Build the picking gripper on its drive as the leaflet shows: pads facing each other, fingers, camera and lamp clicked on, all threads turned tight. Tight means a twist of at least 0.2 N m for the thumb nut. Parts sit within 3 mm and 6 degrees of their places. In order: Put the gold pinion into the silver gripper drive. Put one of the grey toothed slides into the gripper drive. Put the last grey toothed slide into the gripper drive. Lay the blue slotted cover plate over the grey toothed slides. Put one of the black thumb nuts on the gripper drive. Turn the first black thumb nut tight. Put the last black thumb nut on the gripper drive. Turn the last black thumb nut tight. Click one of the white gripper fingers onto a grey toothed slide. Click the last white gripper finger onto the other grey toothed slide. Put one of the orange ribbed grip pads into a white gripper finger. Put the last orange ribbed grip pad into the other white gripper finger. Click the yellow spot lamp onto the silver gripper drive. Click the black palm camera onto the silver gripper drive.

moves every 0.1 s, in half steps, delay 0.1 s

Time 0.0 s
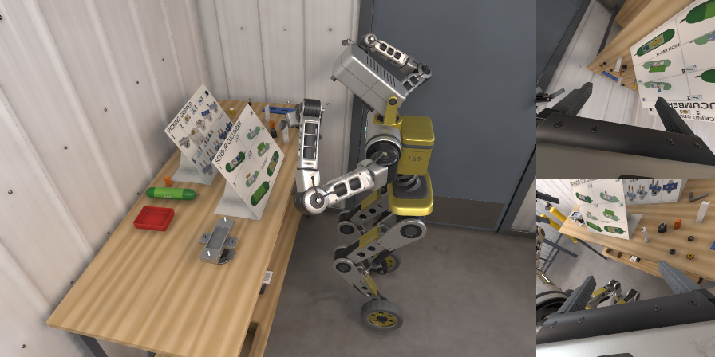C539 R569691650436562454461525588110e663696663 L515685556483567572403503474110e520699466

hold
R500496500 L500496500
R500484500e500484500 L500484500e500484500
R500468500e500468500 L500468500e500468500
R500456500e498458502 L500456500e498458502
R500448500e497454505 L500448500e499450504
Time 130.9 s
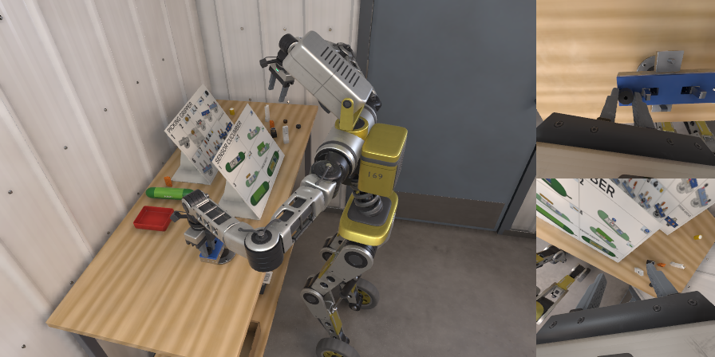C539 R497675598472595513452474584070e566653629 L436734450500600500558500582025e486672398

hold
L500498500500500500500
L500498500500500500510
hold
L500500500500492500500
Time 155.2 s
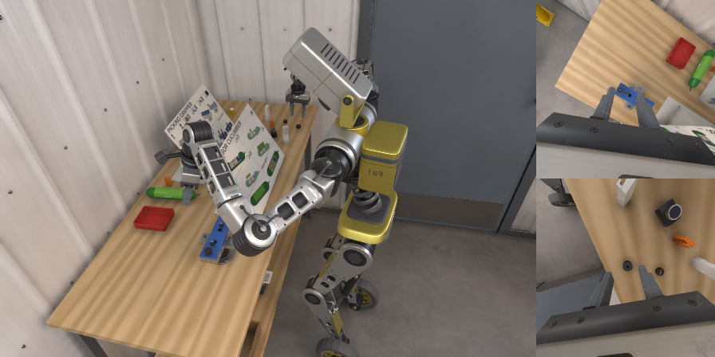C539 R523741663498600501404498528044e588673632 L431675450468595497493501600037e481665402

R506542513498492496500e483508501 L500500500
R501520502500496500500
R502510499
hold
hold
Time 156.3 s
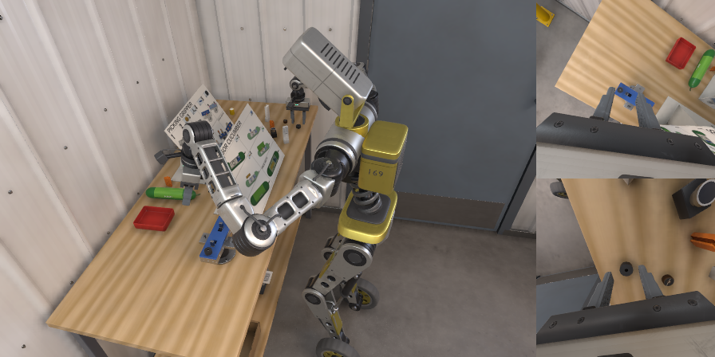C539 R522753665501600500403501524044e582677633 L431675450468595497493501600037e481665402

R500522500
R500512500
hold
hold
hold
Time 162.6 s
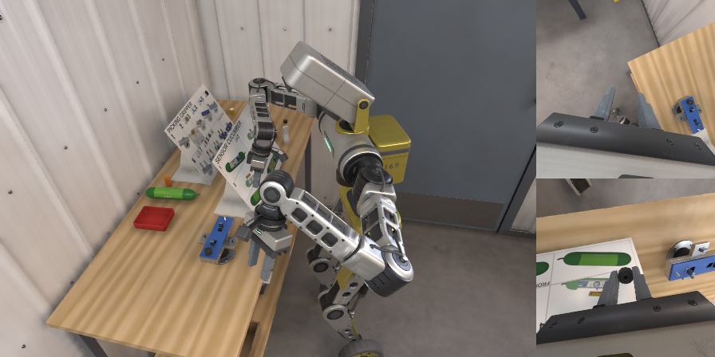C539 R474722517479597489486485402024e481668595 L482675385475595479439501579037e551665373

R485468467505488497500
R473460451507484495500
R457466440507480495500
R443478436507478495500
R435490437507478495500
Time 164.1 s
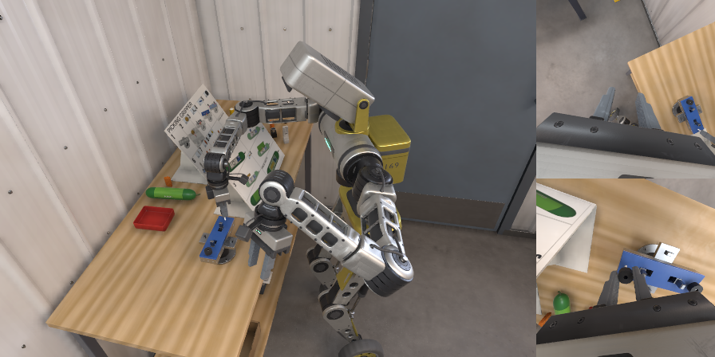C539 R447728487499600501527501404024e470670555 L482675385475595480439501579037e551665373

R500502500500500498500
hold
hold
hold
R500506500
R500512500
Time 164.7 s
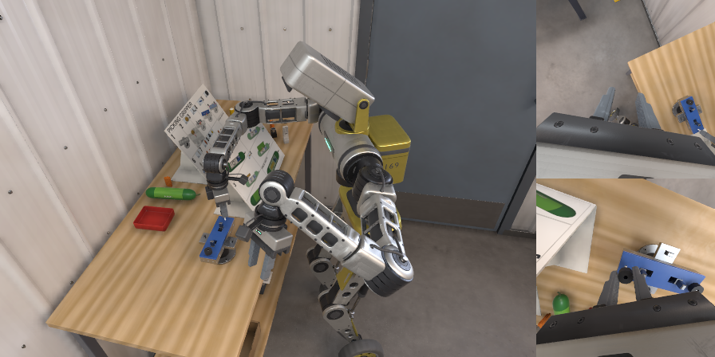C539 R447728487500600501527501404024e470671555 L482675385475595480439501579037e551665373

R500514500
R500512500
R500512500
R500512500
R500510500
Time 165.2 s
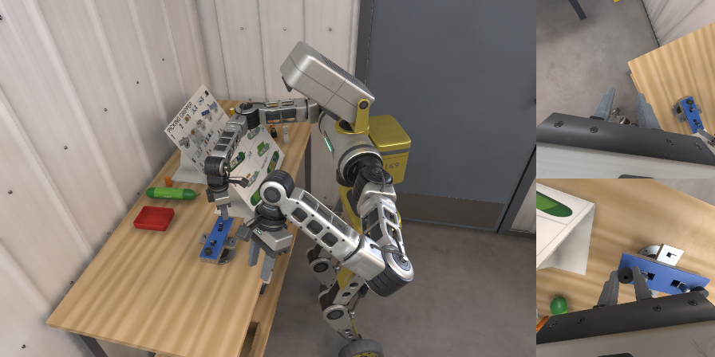C539 R447731487499600501527501404024e470672555 L483675385475595480439501579037e551665373

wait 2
R500502500
R500494500
R500488500
R498482500
hold
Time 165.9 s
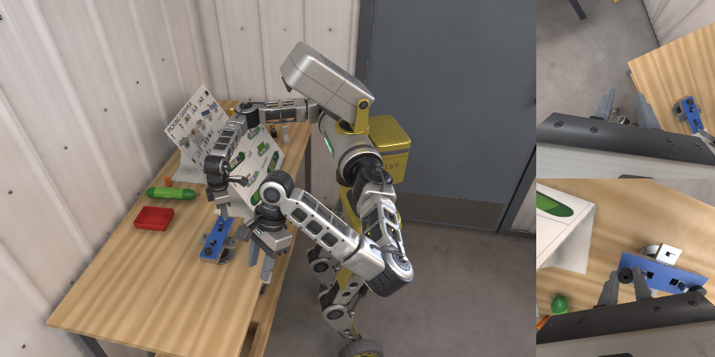C539 R446729487499600501527501404024e470671555 L482675385475595480439501579037e551665373

R500498502
R500506502
R500508500
R500510500
R500510500
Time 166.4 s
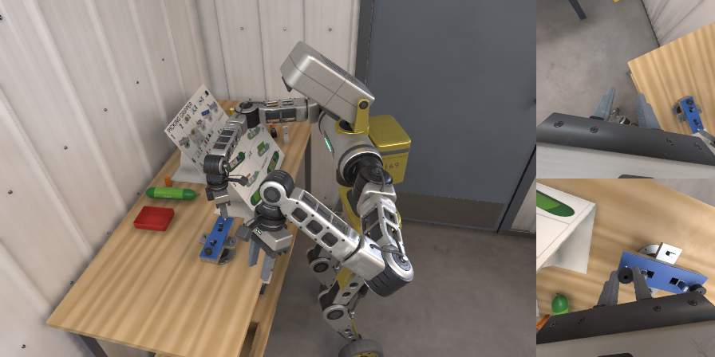C539 R446730487500600501527501404024e470671555 L482675385475595480439501579037e551665373

R500512500
R500512500
R500510500
hold
hold
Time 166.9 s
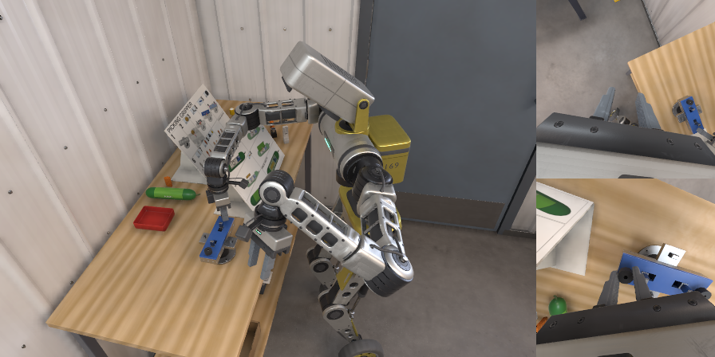C539 R446733487499600501527501404024e470673555 L482676385475595480439501579037e551665373

hold
R500506500
R500512500
hold
R502504500
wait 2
R502504500500544500500
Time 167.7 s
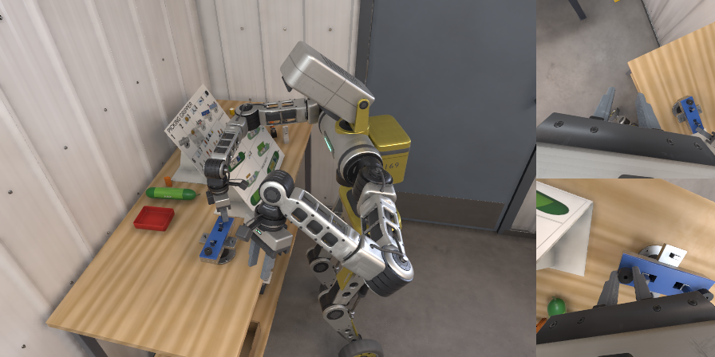C539 R446734487499600500527501404024e470674555 L482675385475595480439501579037e551665373

R502504500500590500500
R502504500500606500500
R502504500500606500500
R502504500500606500500
R502502500500606500500
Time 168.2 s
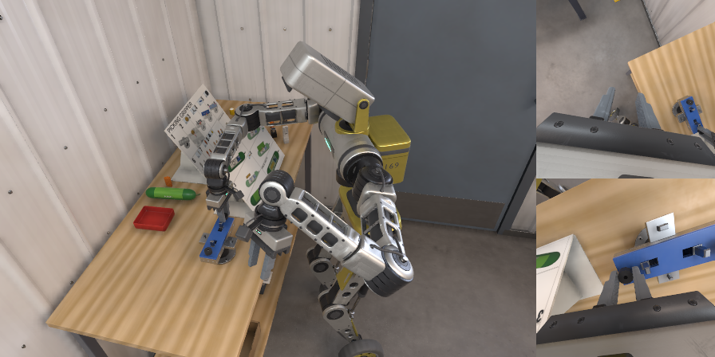C539 R446734487500600501455501411024e470674555 L482676385475595480439501579037e551665373

R502502500500606500500
R502502500500606500500
R502502500500608500500
R500502500500608500500e500496500
R500502500500606500500
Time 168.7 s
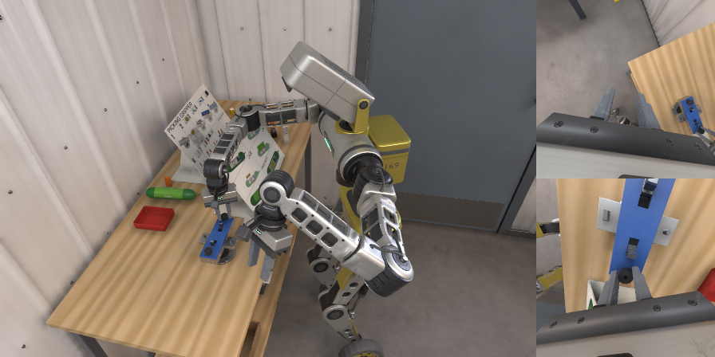C539 R446734487501600500400501500024e470674555 L482675385475595480439501579037e551664373

R500502500500606500500
R500502500500606500500
R500502500500606500500
R500502500500604500500
R500502500500604500500
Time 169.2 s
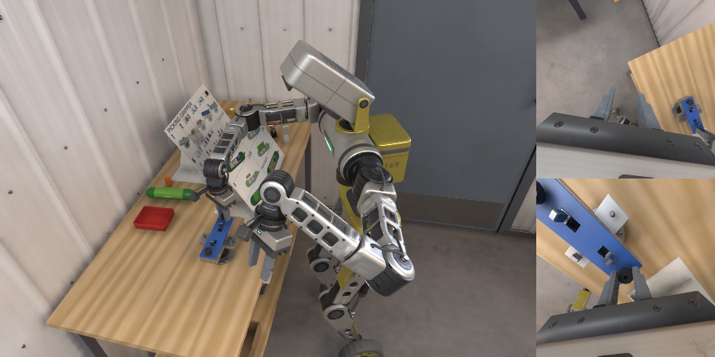C539 R446734487501600500439501579024e471674555 L482676385475595479439501579037e551664373

R500502500500606500500
R500502500500606500500
R502502500500606500500
R502502500500606500500
R502500500500604500500
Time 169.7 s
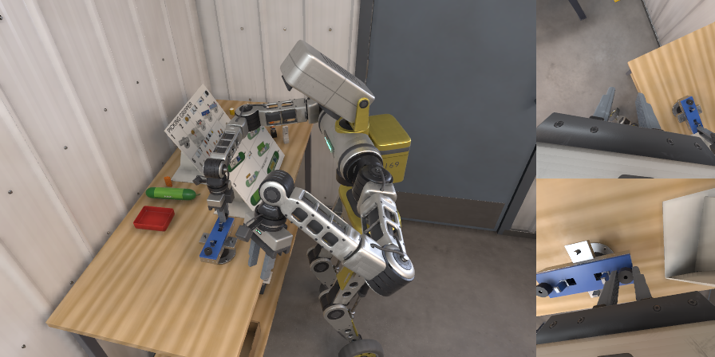C539 R446734487500600499535501594024e471675556 L482675385475595480439501579037e551664373

R502500500500598500500e500496502
R502500500500560500500
R502500500500520500500
hold
hold
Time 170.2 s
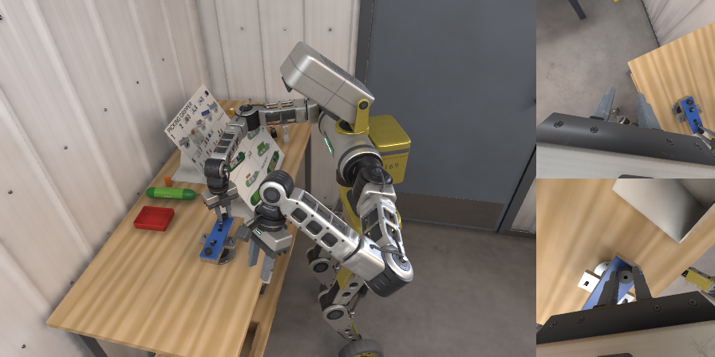C539 R446734487500600499586501551024e470674556 L482676385475595480439501579037e550665373

R502500500500500500510
hold
R500500500500498500500
hold
R500500500500492500500
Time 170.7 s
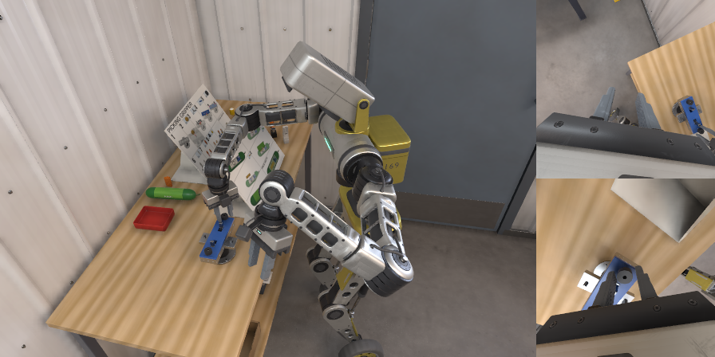C539 R446734487500600499586501551034e470675556 L482675385475595480439501579037e551665373

R500500500500456500500
R500500500500416500500
R500500500500398500500
R500500500500394500500
R500500500500394500500
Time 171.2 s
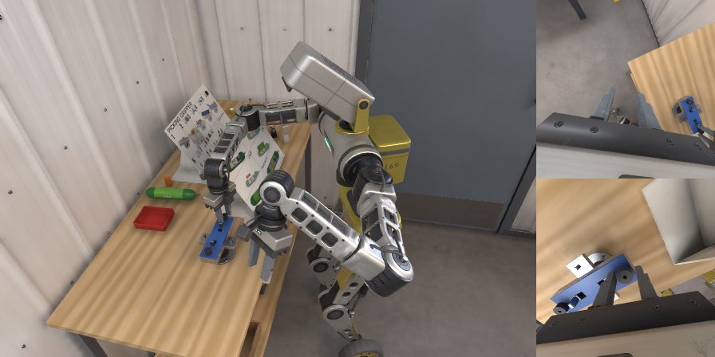C539 R446734487500600499538501592034e470675556 L482676385475595480439501579037e551665373

R500500500500396500500
R500500500500396500500
R500500500500394500500
R500500500500394500500
R498500500500396500500
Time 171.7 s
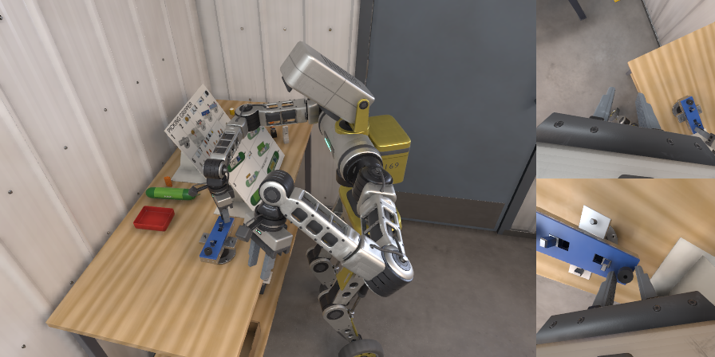C539 R446734487501600500442500581034e470674555 L482675385475595480439501579037e551665373

R498500500500396500500
R500500500500394500500
R500500500498394500500
R500498500498396500500
R500500500500396500500
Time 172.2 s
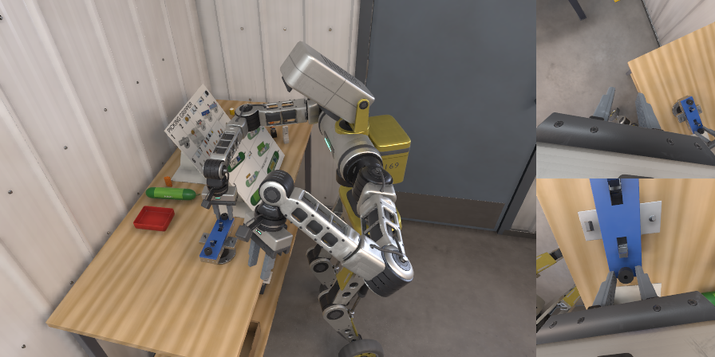C539 R446734487501600501400501504034e470674555 L482676385475595480439501579037e551665373

R500500500500396500500
R500500500500394500500
R500500500500394500500
R500500500500396500500
R500500498500396500500
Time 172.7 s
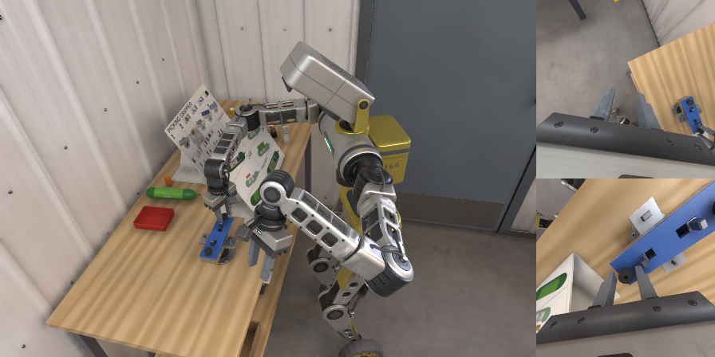C539 R446734487500600501451500413034e470674555 L482675385475595480439501579037e551665373

R498500500500396500500
R500500500500394500500
R500500500500394500500
R500500500500396500500
R500500500500396500500
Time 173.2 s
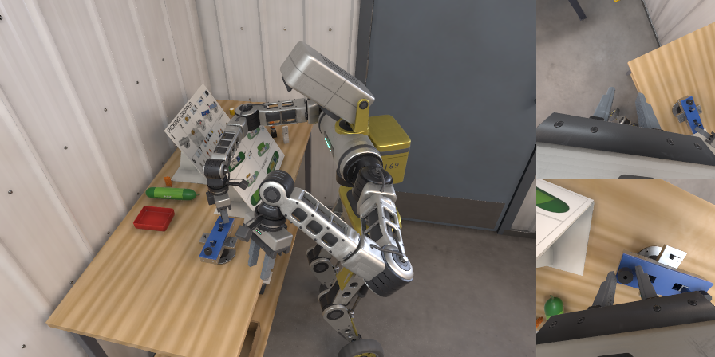C539 R446734487499600500548500412034e470674555 L482675385475595480439501579037e551665373

R500500498500402500500
R500500498500440500500
R500500500500480500500
hold
R500500500500500500500
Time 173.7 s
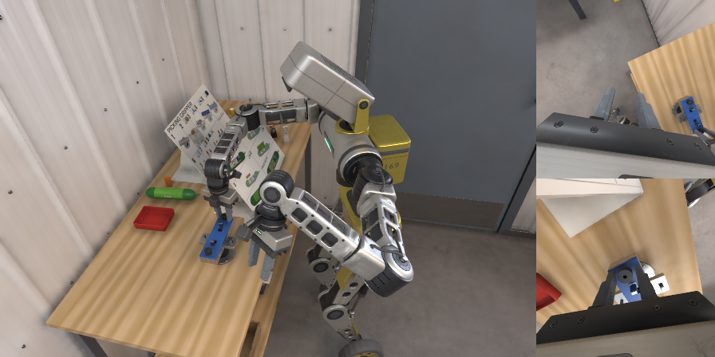C539 R446734487499600500588500452034e470674555 L482675385475595480439501579037e551665373

hold
R500500500500500500466
hold
hold
hold
R500500500500508500500
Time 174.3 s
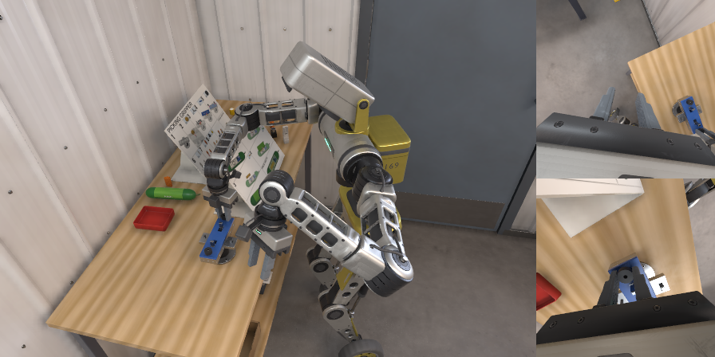C539 R446734487499600500588500452024e470674555 L482676385475595480439501579037e551665373

R500500500500544500500
R500500500500584500500
R502500500500602500500
R502500500500604500500
R502500500500604500500
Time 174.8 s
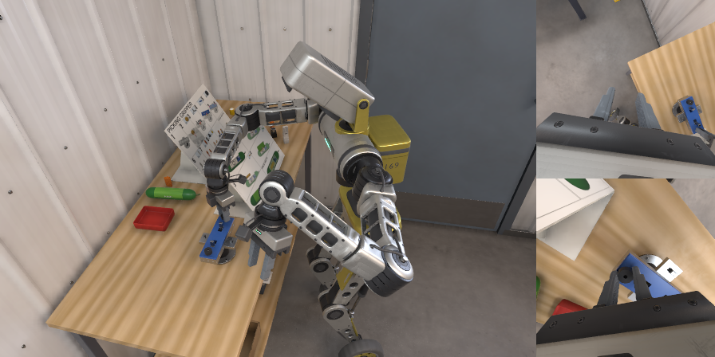C539 R446734487499600500542500409024e470674555 L482676385475595480439501579037e551665373

R502500498500606500500
R502500498500606500500
R502500498500606500500
R502500498500604500500e500496498
R502500498500604500500
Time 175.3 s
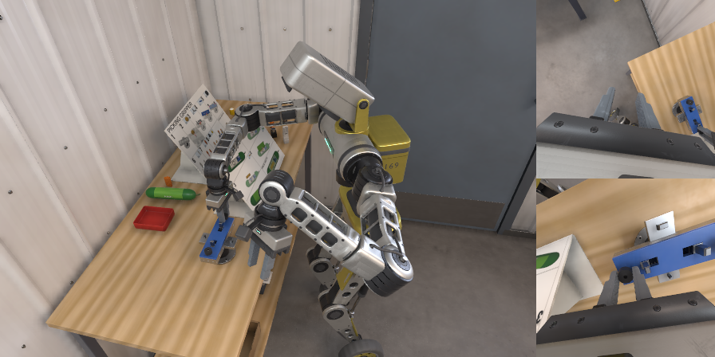C539 R446734487499600501454500411024e470674555 L482675385475595480439501579037e550665373

R502500498500606500500
R502500498500606500500
R503500496500604500500
R501500496500604500500
R501500496500606500500
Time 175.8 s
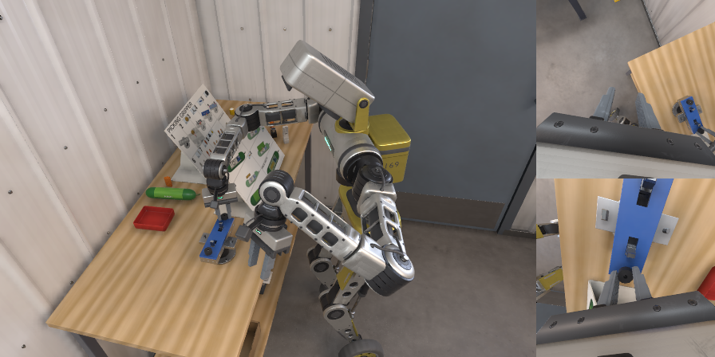C539 R446734488501600501400501501024e471674555 L482675385475595479439501579037e551664373

R501500496500606500500
R501500496500604500500
R501500496500604502500
R500500498500606502500e499492504
R500500498500606500500
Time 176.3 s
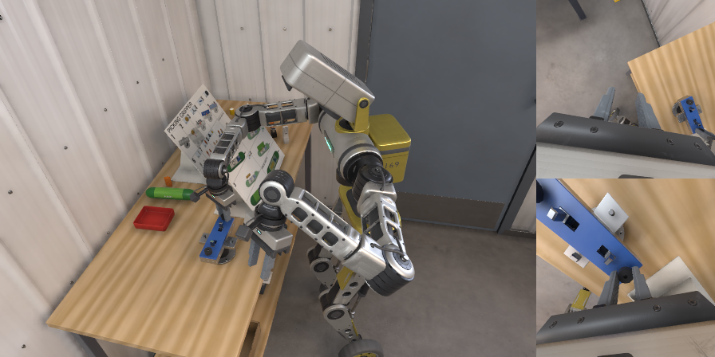C539 R446734487501600500448500585024e470674555 L482675385475595479439501579037e551665373

R498500498500604500500
R498500498500604500500
R498500498500606500500
R498500498500606502500
R498500498500606502500
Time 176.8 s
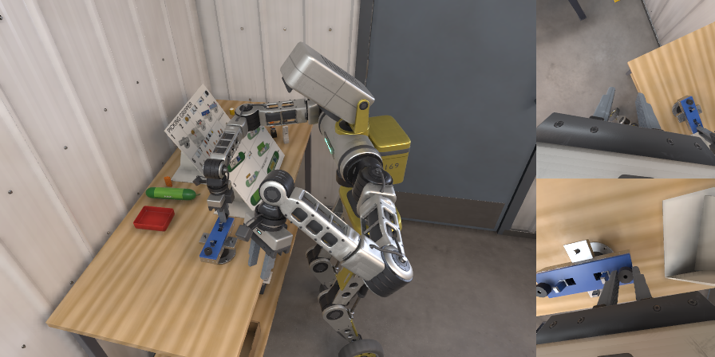C539 R446734487501600499535500594024e470674555 L482675385475595480439501579037e550665373

R498500498500598500500
R500500500500560500500
R500500500500520500500
hold
hold
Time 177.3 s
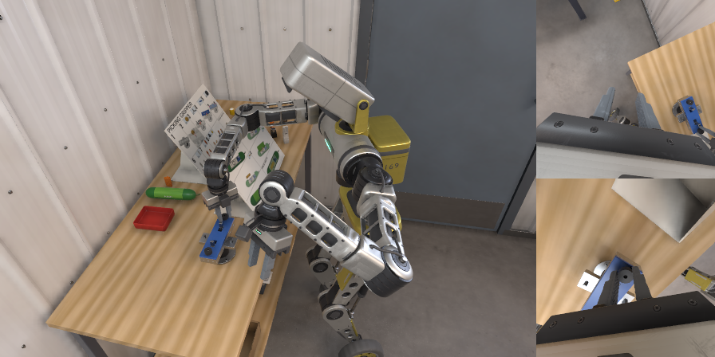C539 R446734487500600499586500552024e470674555 L482676385475595480439501579037e550665373

R500500500500500500510
hold
hold
hold
R500500500500476500500
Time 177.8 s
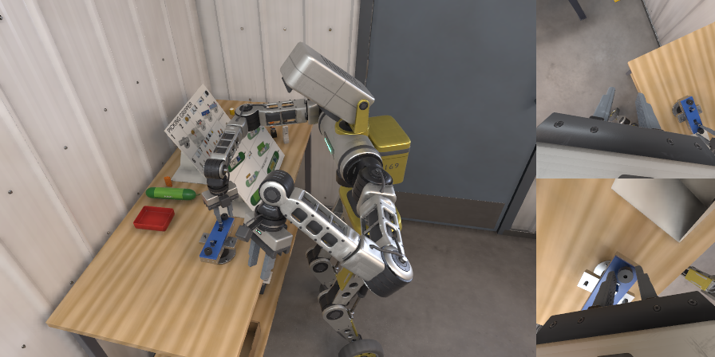C539 R446734487500600499586500552034e470674555 L482676385475595480439501579037e550665373

R500500500500434500500
R500500500500404500500
R500500500500396500500
R500500500500396500500
R500500500500394500500
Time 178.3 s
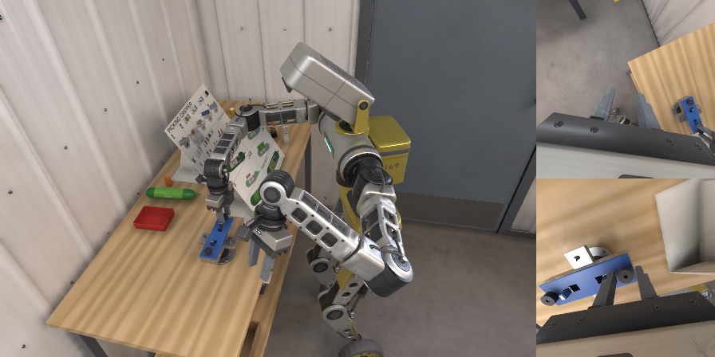C539 R446734487501600500519500598034e470674555 L482676385475595480439501579037e550665373

R500500500500394500500
R500500500500396500500
R500500500500396500500
R500500500500394500500
R500500500498394500500
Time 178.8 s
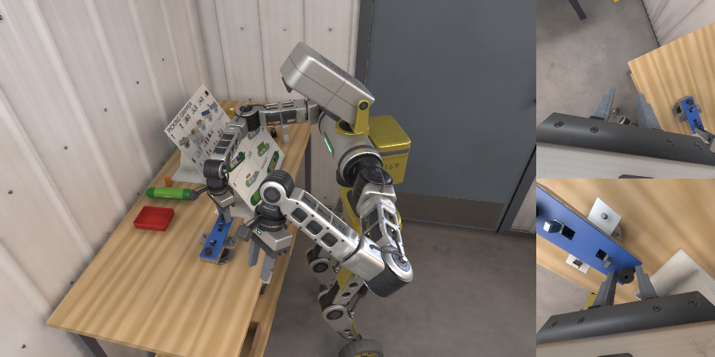C539 R446734487501600501427500569034e470674554 L482676385475595480439501579037e550665373

R500500500498396500500
R500500500500396500500
R500500500500394500500
R500500500500394500500
R500500500500396500500
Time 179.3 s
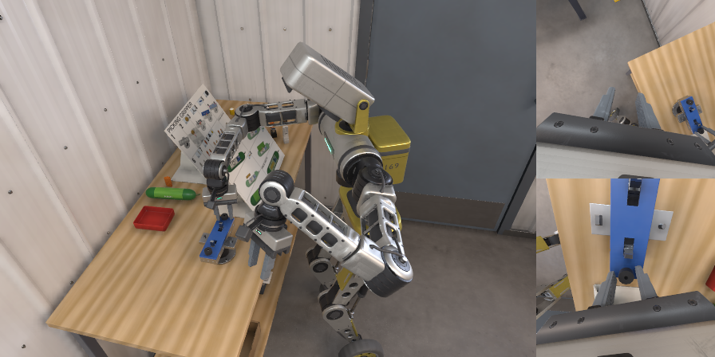C539 R446734487501600501401501485034e470674554 L482676385475595480439501579037e550665373

R498500500500396500500
R498500500500394500500
R500500500500394500500
R500500500500396500500
R500500502500396500500
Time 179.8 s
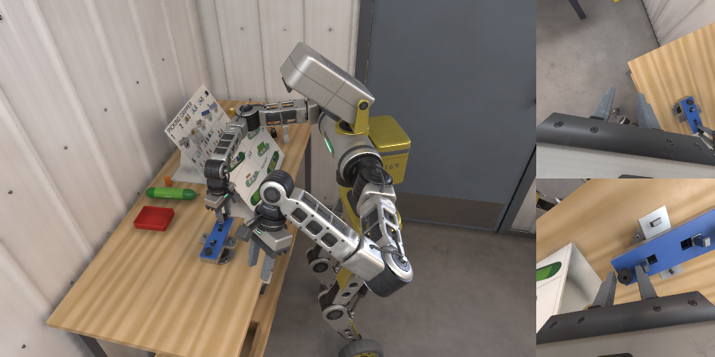C539 R446734487499600501469501405034e470674554 L482675385475595480439501579037e550665373

R500500500500396500500
R500500500500394500500
R500500500500394500500
R500500500500396500500
R500500500500396500500
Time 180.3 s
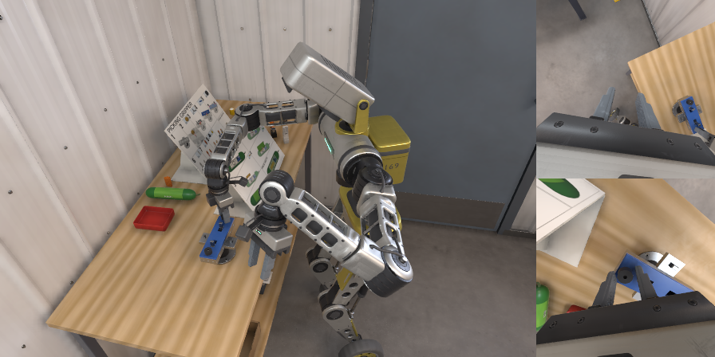C539 R446734487499600500556501417034e470674555 L482676385475595480439501579037e550665373

R500500500500418500500
R500500500500462500500
hold
R500500500500500500500
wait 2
R500500500500500500466
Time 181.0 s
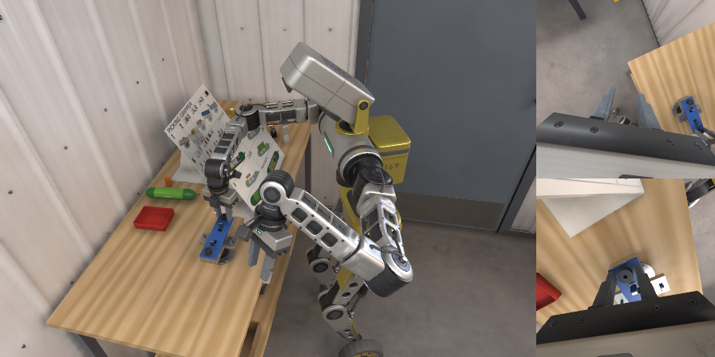C539 R446734487499600499587500452034e470674555 L482676385475595480439501579037e550665373

hold
hold
hold
R500500500500524500500
R500502500500566500500
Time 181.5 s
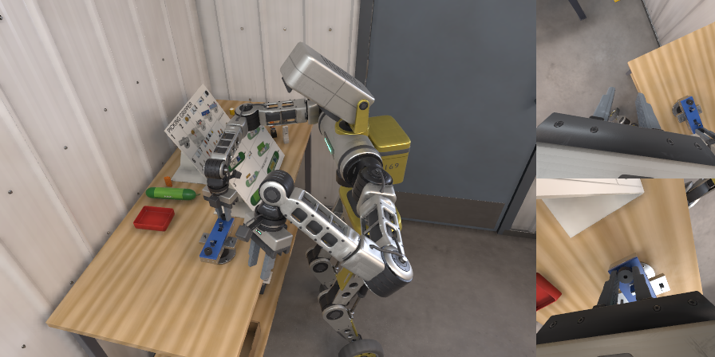C539 R446734487499600499584501445024e470674555 L482676385475595480439501579037e550665373

R500502500500596500500
R500500500500604500500
R502500500500604500500
R502502498500606500500
R502502498500606498500e501496496
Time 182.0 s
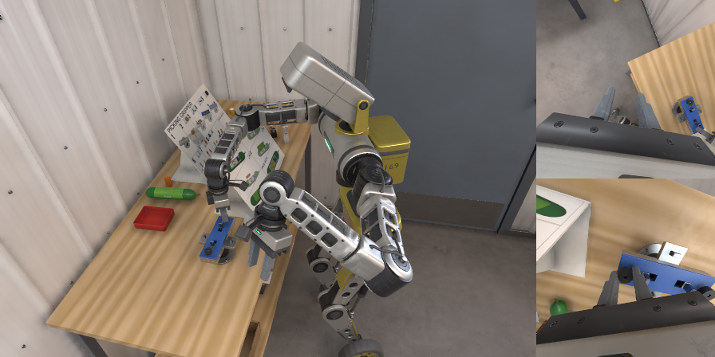C539 R446734487499600501502501400024e470674555 L482676385475595480439501579037e550665373

R502502498500604498500
R502502498500604500500
R502502498500606500500
R502500498500606500500
R502502498500604500500
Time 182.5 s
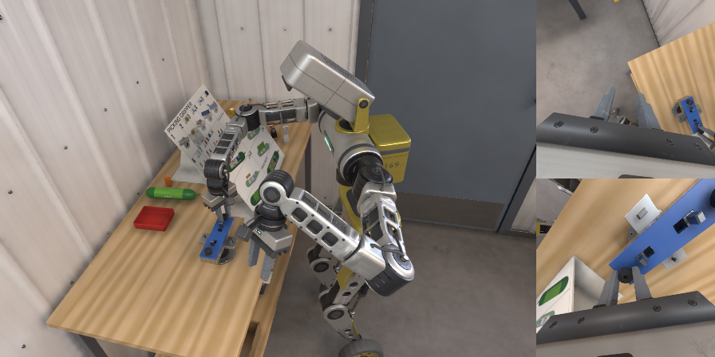C539 R446734487500600501417500445024e470674555 L482676385475595479439501579037e551664373

R502502498500604500500
R500500498500604500500
R500500498500606500500
R501500496500606500500
R500500498500604500500
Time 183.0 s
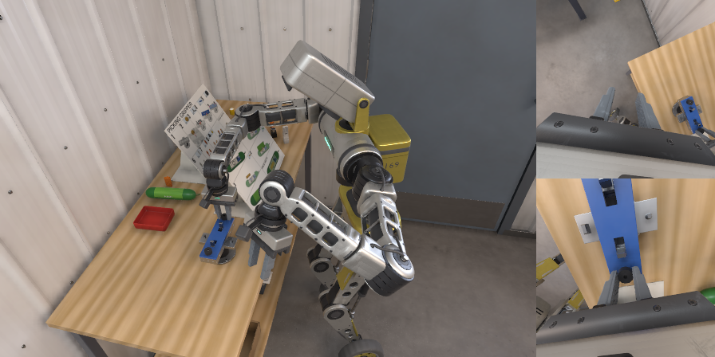C539 R446734487501600501405501531024e471674555 L482675385475595479439501579037e551664373

R500502498500604500500
R500502498500606500500
R500500498500606502500
R500500498500604502500
R500500498500604500500e500492502
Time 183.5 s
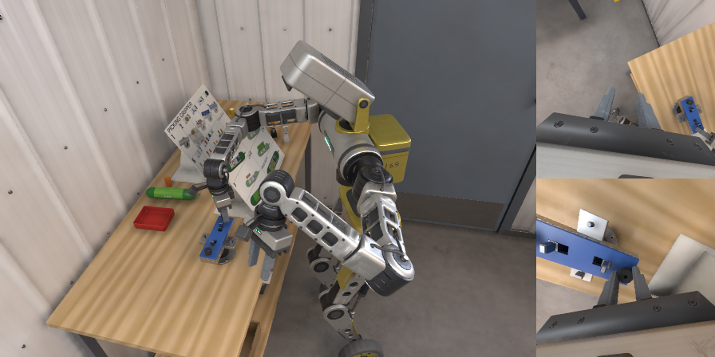C539 R446734487501600500475501597024e471675555 L482675385475595480439501579037e551664373

R500502498500606500500
R500502498500606500500
R500502498500604500500
R500500498500604500500
R500500498500582500500
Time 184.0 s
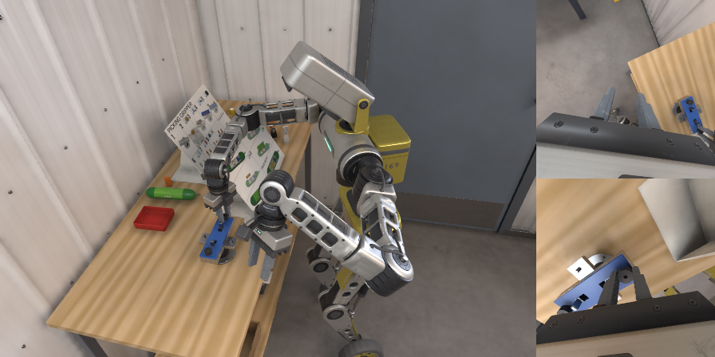C539 R446734487500600499575500566024e470674555 L482675385475595480439501579037e551665373

R500500498500540500500
hold
hold
R500500500500498500510
hold
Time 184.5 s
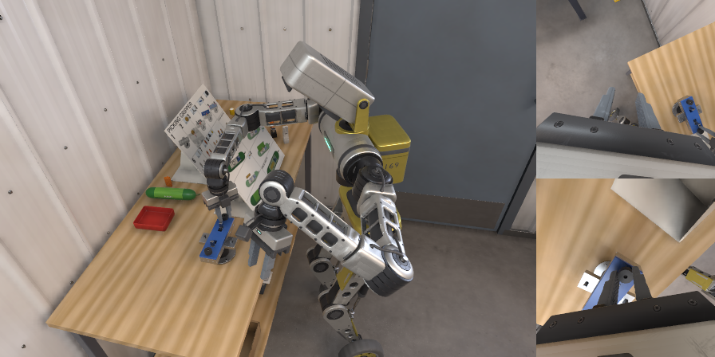C539 R446734487500600499586500551034e470674555 L482675385475595480439501579037e551665373

hold
hold
R500500500500492500500
R500500500500456500500
R500500500500416500500
R500500500500398500500
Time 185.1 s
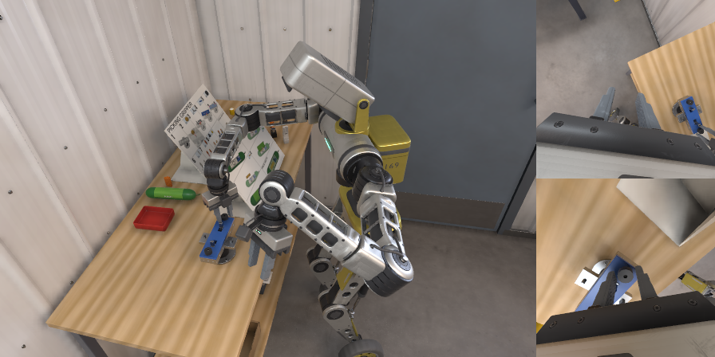C539 R446734487500600499571500570034e470674555 L482675385475595480439501579037e551665373

R500500500500396500500
R500500500500396500500
R500500500500394500500
R500500500500394500500
R500500500500396500500
